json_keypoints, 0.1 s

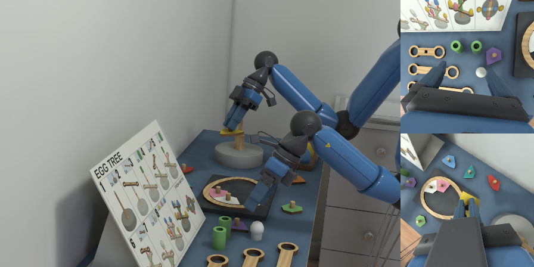R 599 -55 187, 38 39 -84, 72 -70 0, 13. L 445 347 113, 44 16 -88, -10 -97 -23, 94. Base. Camera 264 1714 686, 23 -93 -28, -97 -25 5
{"right": {"points": [553.6, -102.2, 287.8, 587.2, -43.7, 187.2, 610.5, -66.4, 187.1]}, "left": {"points": [392.4, 327.5, 218.6, 439.6, 291.4, 99.8, 451.0, 401.9, 125.5]}, "base": [0.0, 0.0, 0.000]}

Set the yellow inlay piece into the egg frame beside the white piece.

{"right": {"points": [532.4, -61.1, 272.5, 566.5, -4.4, 171.9, 582.0, -17.5, 171.8]}, "left": {"points": [392.3, 327.4, 218.6, 439.6, 291.3, 99.8, 451.0, 401.8, 125.5]}, "base": [0.1, -0.1, 0.000]}
